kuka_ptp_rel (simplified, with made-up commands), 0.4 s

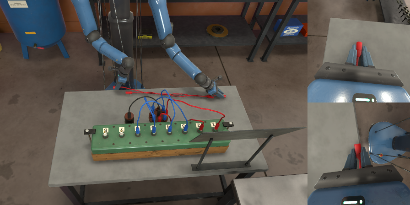R joints -48 5 88 -16 -107 -49, 344 -9 841, 3 -36 -93, -100 -9 0, 18. L joints 47 16 56 -49 -40 -112, 386 701 820, 6 77 -63, 100 -8 -1, 18. Torso joints 766. Base. Camera 1398 157 2038, -61 5 -79, 2 100 5

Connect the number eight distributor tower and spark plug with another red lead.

R: PTP_REL {A1 2.15, A2 -1.92, A3 3.22, A4 -0.34, A5 -0.04, A6 -2.33}
R: GRIP(0.0)
L: GRIP(0.5)
